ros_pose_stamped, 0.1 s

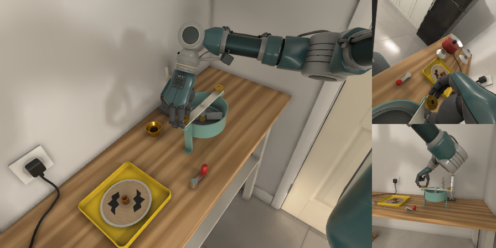R 507 -106 154, 2 -1 -100, -35 94 -2, 30, tips 14 24 125, 24 69 125, 7 69 125, -10 40 65, -22 39 58. Base. Camera 122 220 640, 53 -46 -71, -69 -73 -4
pose: {position: {x: 0.5069, y: -0.1055, z: 0.1536}, orientation: {x: -0.176, y: 0.984, z: -0.008, w: 0.010}}
gripper: {position: 0.0299}
thumb: {thumb_x: 0.0145, thumb_y: 0.0240, thumb_z: 0.1246}
index: {index_x: 0.0236, index_y: 0.0687, index_z: 0.1252}
middle: {middle_x: 0.0067, middle_y: 0.0692, middle_z: 0.1251}
ring: {ring_x: -0.0095, ring_y: 0.0400, ring_z: 0.0654}
little: {little_x: -0.0218, little_y: 0.0393, little_z: 0.0581}
base: {forward: 0.0000, left: 0.0000, turn_left: 0.000}

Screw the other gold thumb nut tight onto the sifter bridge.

pose: {position: {x: 0.5054, y: -0.1041, z: 0.1559}, orientation: {x: -0.425, y: 0.905, z: -0.005, w: 0.007}}
gripper: {position: 0.0204}
thumb: {thumb_x: 0.0155, thumb_y: 0.0300, thumb_z: 0.1246}
index: {index_x: 0.0236, index_y: 0.0647, index_z: 0.1252}
middle: {middle_x: 0.0067, middle_y: 0.0641, middle_z: 0.1251}
ring: {ring_x: -0.0095, ring_y: 0.0400, ring_z: 0.0658}
little: {little_x: -0.0207, little_y: 0.0393, little_z: 0.0595}
base: {forward: 0.0001, left: 0.0000, turn_left: 0.000}
